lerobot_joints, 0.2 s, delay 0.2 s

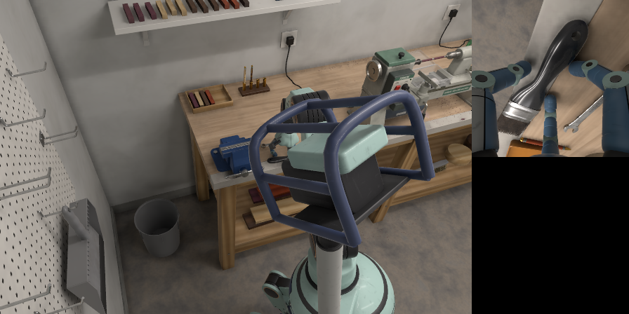R joints 58 26 102 14 46 -16, 249 -415 835, 0 0 -100, 64 -77 0, 54, tips 0 -35 147, 30 17 147, -30 18 146. Torso joints 158. Camera -23 635 1935, 29 -63 -72, -90 -44 1
{"j1.pos": 57.6, "j2.pos": 25.8, "j3.pos": 102.4, "j4.pos": 13.5, "j5.pos": 46.3, "j6.pos": -16.5, "grip.pos": 38, "thumb_x.pos": 0.0, "thumb_y.pos": -35.2, "thumb_z.pos": 146.9, "index_x.pos": 29.7, "index_y.pos": 17.4, "index_z.pos": 146.8, "middle_x.pos": -30.1, "middle_y.pos": 17.6, "middle_z.pos": 146.4, "t1.pos": 157.9}

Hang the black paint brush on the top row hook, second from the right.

{"j1.pos": 57.6, "j2.pos": 25.9, "j3.pos": 102.4, "j4.pos": 13.4, "j5.pos": 46.3, "j6.pos": -16.4, "grip.pos": 28, "thumb_x.pos": 0.0, "thumb_y.pos": -27.1, "thumb_z.pos": 146.7, "index_x.pos": 23.1, "index_y.pos": 13.5, "index_z.pos": 146.8, "middle_x.pos": -24.1, "middle_y.pos": 14.1, "middle_z.pos": 146.4, "t1.pos": 157.9}
